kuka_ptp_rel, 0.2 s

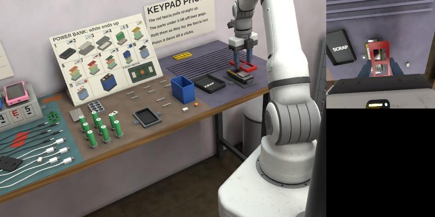R joints 46 29 98 0 52 -27, 437 -395 70, 0 0 -100, -33 -94 1, 51. Torso joints 409. Base. Camera -193 666 648, 62 -57 -53, -73 -68 -12

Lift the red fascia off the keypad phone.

PTP_REL {A1 3.17, A2 2.97, A3 -5.36, A4 0.00, A5 2.34, A6 -3.18}
GRIP(41.5)
